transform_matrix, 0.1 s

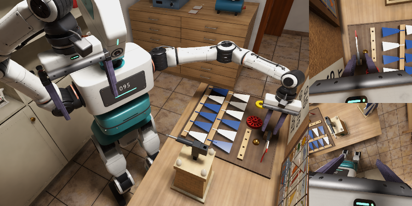R 331 -171 516, 0 0 -100, 0 -100 0, 128. L 553 476 124, 6 -14 -99, -87 -49 2, 35. Base. Camera 776 -234 888, -62 36 -69, 56 82 -8
right matrix: 1.000 0.000 0.001 0.331 0.000 -1.000 0.000 -0.171 0.001 0.000 -1.000 0.516; gripper: 0.128
left matrix: 0.485 -0.872 0.060 0.553 -0.861 -0.489 -0.139 0.476 0.151 0.016 -0.988 0.124; gripper: 0.035
base: 0.000 0.000 0.000

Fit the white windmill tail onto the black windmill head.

right matrix: 1.000 0.000 0.000 0.331 0.000 -1.000 0.000 -0.171 0.000 0.000 -1.000 0.516
left matrix: 0.431 -0.901 0.059 0.559 -0.893 -0.435 -0.120 0.492 0.133 -0.001 -0.991 0.094
